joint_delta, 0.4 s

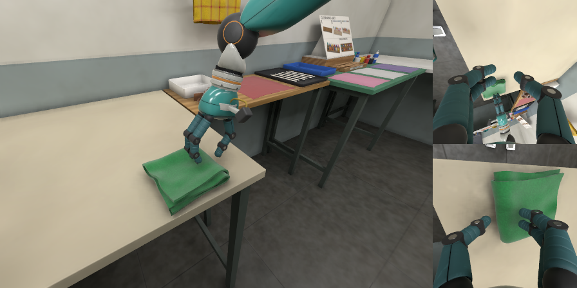R joints 87 62 -105 93 111 -45 -57, 461 -208 819, -1 30 -95, -6 95 30, 48, tips 0 -33 145, 12 32 147, -12 32 147. L joints 116 63 -130 119 -105 18 83, 457 138 925, 32 -39 -86, 94 2 34, 30, tips 0 24 146, 12 -23 147, -12 -23 147. Torso joints 487. Base. Head -33 34. Camera 182 -48 1062, 69 -45 -56, -55 -84 0

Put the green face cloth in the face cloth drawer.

R481490505488497511490499t500502500i500499500m500497500 Lt500500500i500500500m500500500 B500500500 E501500
